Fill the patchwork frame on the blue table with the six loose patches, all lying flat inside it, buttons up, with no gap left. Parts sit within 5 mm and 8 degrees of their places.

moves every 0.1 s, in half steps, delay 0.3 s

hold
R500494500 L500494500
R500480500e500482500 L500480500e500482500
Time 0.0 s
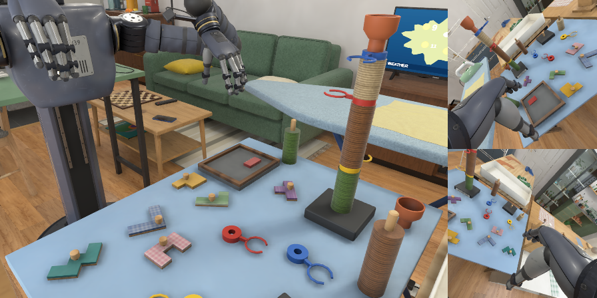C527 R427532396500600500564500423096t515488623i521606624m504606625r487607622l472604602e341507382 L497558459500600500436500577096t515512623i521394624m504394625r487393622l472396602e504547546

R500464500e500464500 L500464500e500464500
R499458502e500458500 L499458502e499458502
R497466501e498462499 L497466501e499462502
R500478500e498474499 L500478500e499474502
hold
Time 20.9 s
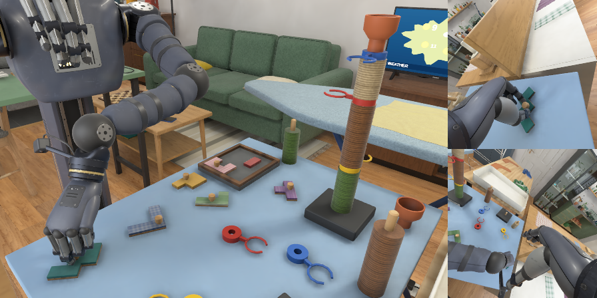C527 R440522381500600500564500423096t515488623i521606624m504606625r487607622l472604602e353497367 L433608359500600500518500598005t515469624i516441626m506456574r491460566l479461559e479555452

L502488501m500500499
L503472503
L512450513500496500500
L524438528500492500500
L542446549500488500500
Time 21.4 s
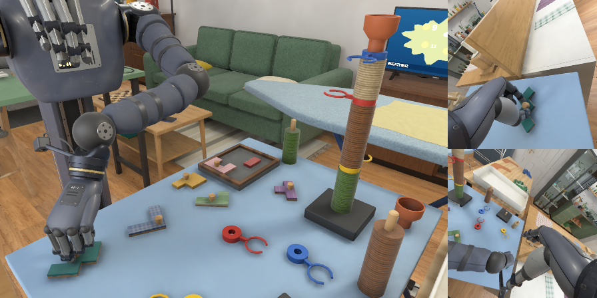C527 R440522381500600500564500423096t515488623i521606624m504606625r487607622l472604602e353497367 L434607359500600500517500598005t515468624i516441625m507456572r490460564l479461558e480554452

L555462566500486500500e567484551
L562482577500486500500e568492565
L565494581501486498500e564500572
L567500581502484501500e558502576
L565502579502484501500
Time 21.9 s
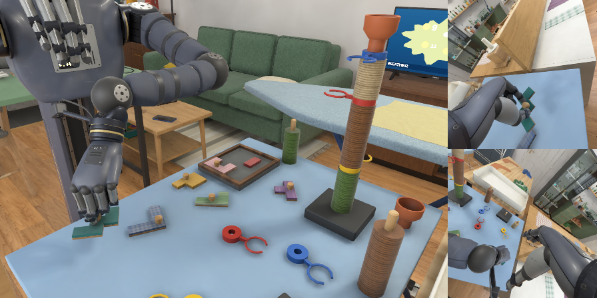C527 R440522381500600500564500423096t515488623i521606624m504606625r487607622l472604602e353497367 L442594370500600500509500600005t515468624i516441625m507456571r490460564l479461558e492549460

L565502579502486501500
L565500581502486501500
L565500581503484499500
L565500581503484499500e533488591
L565500579500486500500e528482593
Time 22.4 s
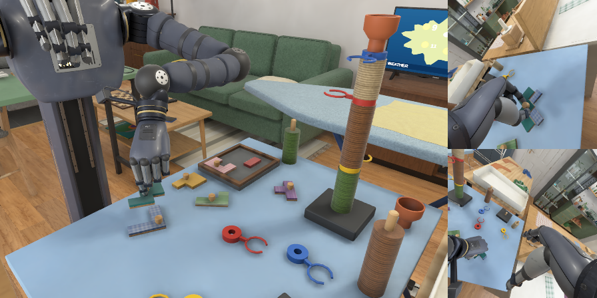C527 R440522381500600500564500423096t515488623i521606624m504606625r487607622l472604602e353497367 L460594392500600500495500600005t515468624i516441625m507456571r490460564l479461558e507550482

L565500579500486500500t499497499
L565500579502486501500
L565498579502486501500
L563500578500484500500
L563500578500484500500
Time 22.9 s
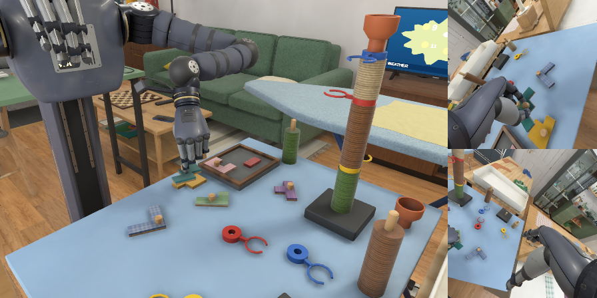C527 R440522381500600500564500423096t515488623i521606624m504606625r487607622l472604602e353497367 L480594417500600500478500598004t515468624i516441625m507456571r490460564l479461558e516547508

L565500579502486501500
L565500579503486499500t501499500i501503499
L565500579501484498500
L563502578500484500500
L557508571502486501500
